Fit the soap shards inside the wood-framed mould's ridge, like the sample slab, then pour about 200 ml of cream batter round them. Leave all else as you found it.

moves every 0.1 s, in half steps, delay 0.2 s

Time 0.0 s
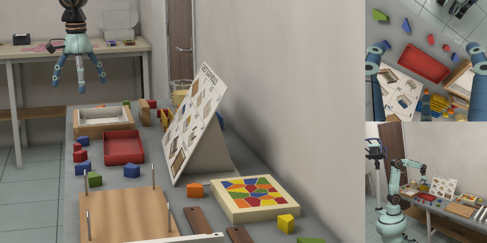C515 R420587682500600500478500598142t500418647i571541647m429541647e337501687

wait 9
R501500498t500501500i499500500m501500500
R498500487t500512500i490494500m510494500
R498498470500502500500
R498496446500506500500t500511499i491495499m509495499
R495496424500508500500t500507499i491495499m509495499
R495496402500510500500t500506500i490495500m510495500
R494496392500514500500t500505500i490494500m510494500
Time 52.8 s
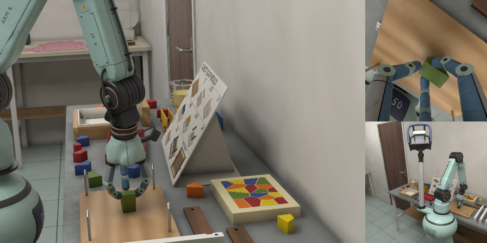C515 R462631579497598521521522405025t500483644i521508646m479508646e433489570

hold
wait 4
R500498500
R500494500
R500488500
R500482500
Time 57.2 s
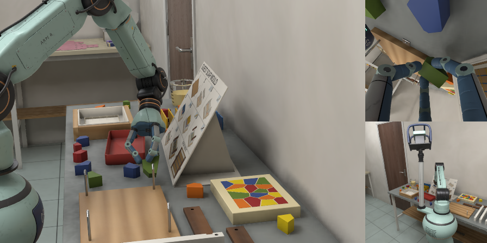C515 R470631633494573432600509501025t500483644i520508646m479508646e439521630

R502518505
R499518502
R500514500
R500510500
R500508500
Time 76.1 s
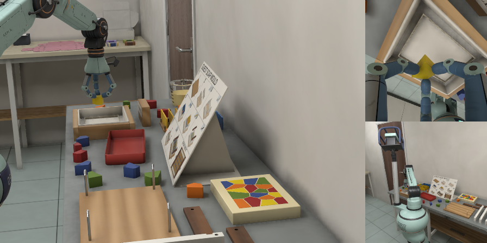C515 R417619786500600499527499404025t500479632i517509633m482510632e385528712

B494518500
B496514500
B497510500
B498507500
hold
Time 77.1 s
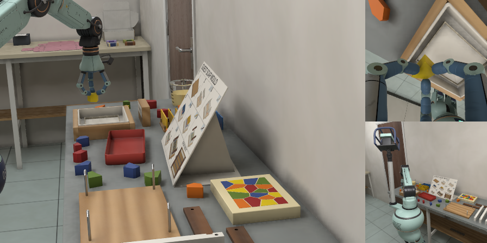C515 R412619795500600499528500404025t500479632i517509633m482510632e380528721

R513526492499494497500
R510524495499496497500
R506518496
R503510499
R500504500500498500500
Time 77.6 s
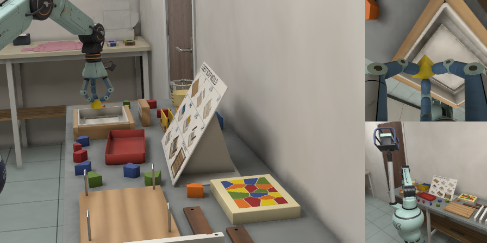C515 R415626793501600498531498405025t500479632i517509633m482510632e381531721

hold
R500500500
hold
R499508497500502500500
R495516496502502501500
R494522498
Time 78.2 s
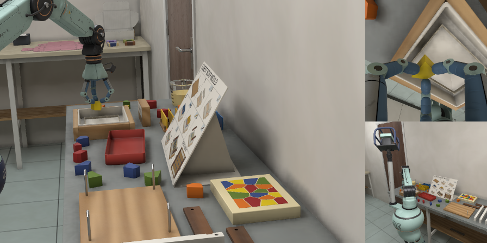C515 R415626793501600498532498405025t500479632i517509633m482510632e382531721

R498522499
R500522500
R500520500
R500516500
R500512500
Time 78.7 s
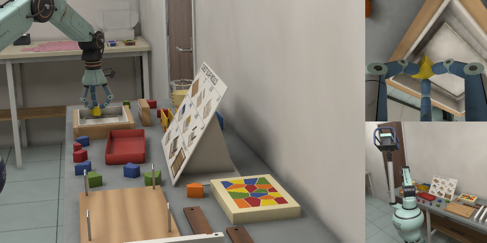C515 R415632792501600499531499405025t500479632i517509633m482510632e382533722

R499508502
R499506502i498499499m503498499
Rt500501500i499500500m501499500
Rt500499500i501500500m499500500
Rt500497500i502501500m498501500
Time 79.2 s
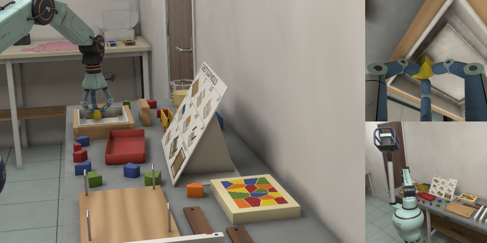C515 R415635793501600499531499405025t500479632i517510633m482510632e382535723

hold
hold
R499500502
R499496502
R499488502t500497502
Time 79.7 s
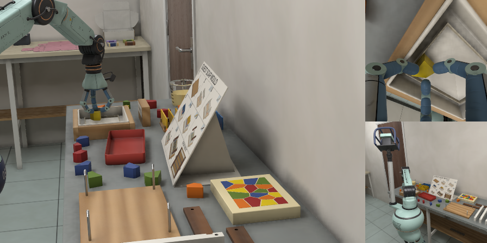C515 R415635793501600499531499405028t500478631i519510633m480511633e382535723

R502478501t500499501i501501500
R502470501
R500466500t500501500
R500468500
R500480500m500501500
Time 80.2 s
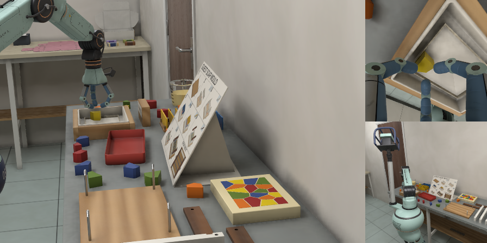C515 R415629793501600499531499405030t500476633i520511633m480511633e382532721

hold
hold
Ri500500499
R501498498t500495500i505503500m495503500
R506486496t500489504i515509510m485509510
R512476490500498500500t500483512i516509513m484509513
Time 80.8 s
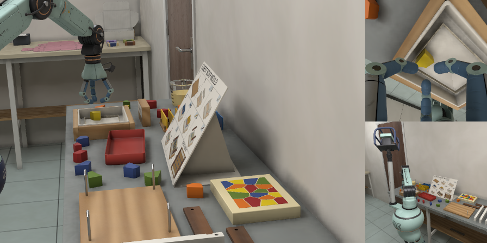C515 R415626793501600499531499405032t500476633i521512633m480512633e381530721

R531474473497494501500t500483513i512507510m488507510
R553480453497490503500i507505505m492504505
R575488438497486503500m496502502
R587496425496482505500
R592500421494478506500
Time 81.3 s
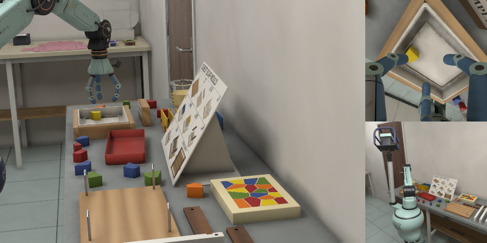C515 R426621783500600497538498407072t500456647i538522646m462522646e387526715

R592500422494478504500
R595500419496476505500
R593500419495476507500
R593500419494476506500
R594500421495476507500
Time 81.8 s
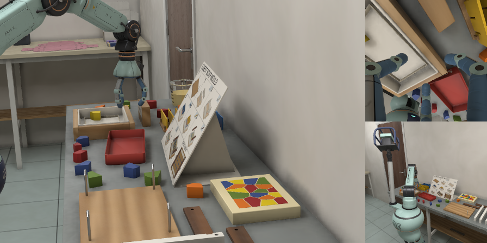C515 R451621761495600493557497418073t500455647i538523646m461523646e400528706

R588502426495478507500
R584506426496482505500
R572516437497486503500
R556526450497490503500
R536532470499494502500
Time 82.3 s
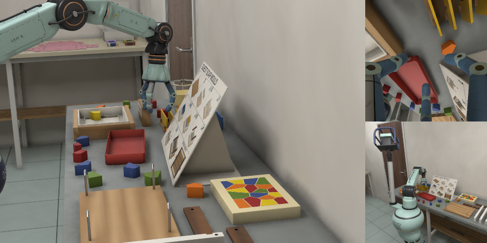C515 R475622741491599488572498430073t500455647i538523646m461523646e413540698

R518530485500496500500
R506518496
hold
hold
hold
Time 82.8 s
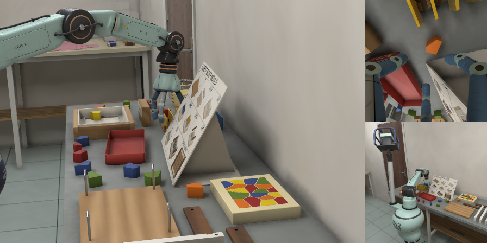C515 R480628736491599487574498433073t500455647i538523646m461523646e417547696

hold
R497512503500498500500
R496524505
R497528503
R500528500
R500528500
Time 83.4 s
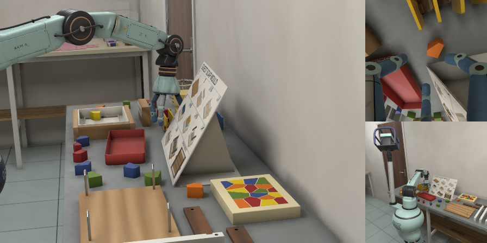C515 R479632737491599487575498434073t500455647i538523646m461523646e417548697

R500524500
R500520500
R500514500
R497506501
R493502502
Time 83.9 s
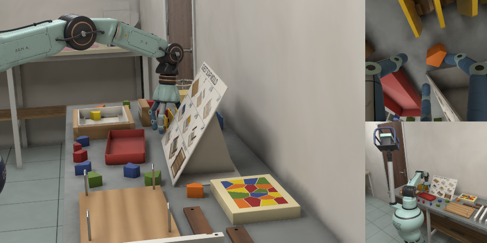C515 R480638737491599487575498433073t500455647i538523646m461523646e418552697

R488500504
R483500505
R479500505
R476500506
R478500507
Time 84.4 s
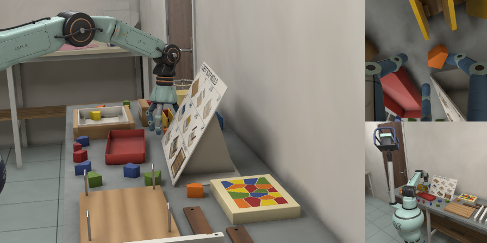C515 R476638738491599487575498433074t500455647i538523646m461523646e416547698

R478500507
R478500507
R481500506
R488498504
R493500502
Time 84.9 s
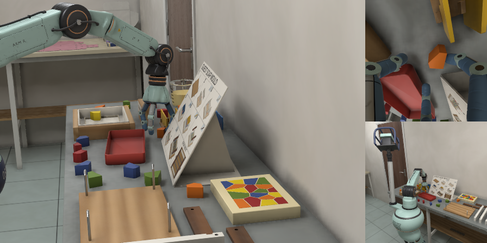C515 R470638740491599487575498433074t500455647i538523646m461523646e413542699

R496500501
hold
R502498501
R504494499
R503482499
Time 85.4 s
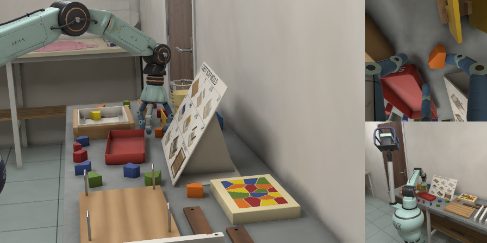C515 R469638740491599487575498433074t500455647i538523646m461523646e413541699

R502470501
R507462505
R516460510
R529466519
R534478523
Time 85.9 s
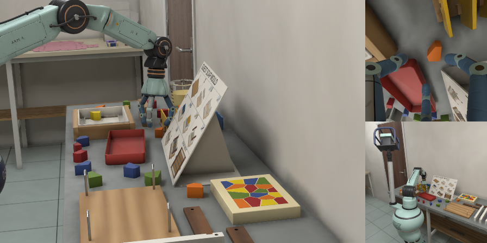C515 R471630741491599487575498434074t500455647i538523646m461523646e413540699

R521490514
R507498505
hold
hold
R500496500t500505496i494496493m506496493
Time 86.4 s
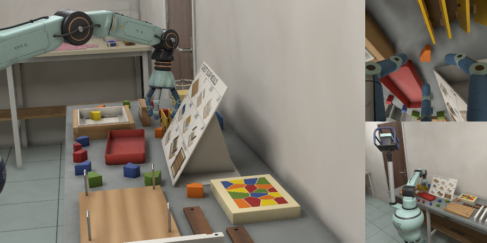C515 R476627744491599487575498433074t500455647i538523646m461523646e414548700

R500492500501502498500t500510492i489493487m512493487
R498492499503504499500t500512487i490493487m511494487
R497496497503506497500t500511489i491494492m510495492
R497504497504508495500t500508493i492495497m508495497
R497512497506510494500t500505498i495498499m504497499
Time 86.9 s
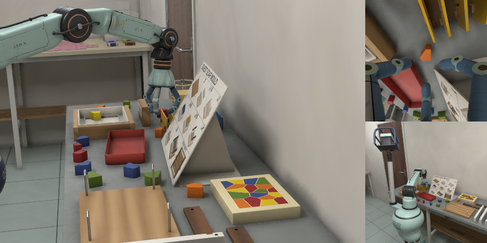C515 R475626744492599488573498431046t500468635i527515633m474515633e414544699

R496520494509514493500t500503500i495498500m504497500
R494524494510516491500t500504500
R496526494509516493500t500495502i497498499m503498499
R497524497508514495500t500501500i500499500m501500500
R499518497506508496500t500503498i498498498m503499498
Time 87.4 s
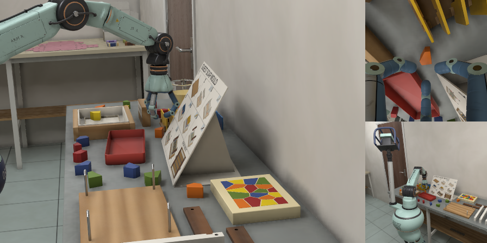C515 R474631743498600496563499423032t500474633i520512632m480511633e412536697

R498510499503504497500t500508497i496497498m505498498
R498506499
Rt500501501i502501501m498501501
Ri503502502
Rm496502502
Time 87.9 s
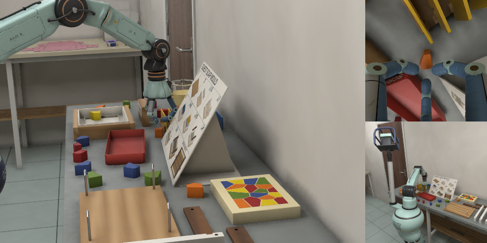C515 R474634743500600500560500420023t500479631i517509631m484510631e412534696

hold
R501506503
R501514503
R500520500
R500520500503500499500
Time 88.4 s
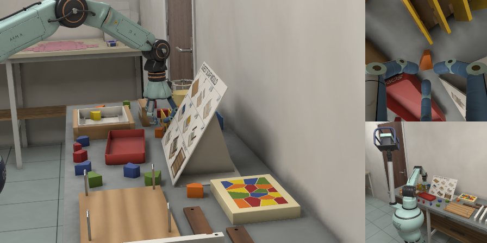C515 R474635743500600500560500420029t500477633i520511632m480512633e413535696

R500518500
R500516500500500500500
R500512500
R500508500
hold
